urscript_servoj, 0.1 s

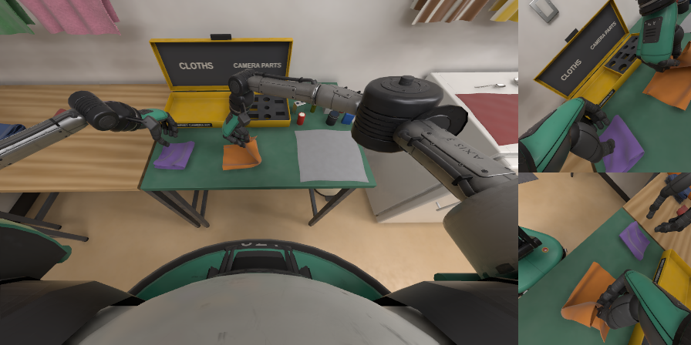R joints 78 3 -95 58 90 -68 -42, 491 55 78, 3 -40 -92, -10 91 -40, 0, tips 15 35 125, 21 48 125, 5 49 126, -12 47 122, -28 49 109. L joints 28 74 -40 115 54 -51 27, 469 293 132, 0 1 -100, -97 25 0, 26, tips 15 -27 124, 21 -67 125, 4 -68 125, -13 -68 122, -28 -70 109. Torso joints 327. Base. Head 0 57. Camera 90 0 567, 50 0 -87, 0 -100 0
servoj([1.3679, 0.0581, -1.6552, 1.0078, 1.5760, -1.1890, -0.7404]) # right
rq_move(255) # right
set_thumb([0.015, 0.035, 0.125]) # right
set_index([0.021, 0.048, 0.125]) # right
set_middle([0.005, 0.049, 0.126]) # right
set_ring([-0.012, 0.047, 0.122]) # right
set_little([-0.028, 0.049, 0.109]) # right
servoj([0.4934, 1.2833, -0.6971, 2.0091, 0.9446, -0.8827, 0.4781]) # left
rq_move(186) # left
set_thumb([0.015, -0.027, 0.124]) # left
set_index([0.021, -0.067, 0.125]) # left
set_middle([0.004, -0.068, 0.125]) # left
set_ring([-0.013, -0.068, 0.122]) # left
set_little([-0.028, -0.070, 0.109]) # left
set_torso([0.327])
set_base([0.000, 0.000, 0.0000])
set_head([0.0008, 0.9993])

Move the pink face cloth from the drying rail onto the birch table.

servoj([1.3641, -0.0404, -1.6807, 0.9066, 1.5502, -1.2155, -0.7264]) # right
set_thumb([0.018, 0.066, 0.111]) # right
set_index([0.019, 0.032, 0.117]) # right
set_middle([0.005, 0.041, 0.121]) # right
servoj([0.4930, 1.2837, -0.6970, 2.0090, 0.9453, -0.8817, 0.4779]) # left
rq_move(187) # left
set_index([0.021, -0.068, 0.125]) # left
set_ring([-0.013, -0.067, 0.122]) # left
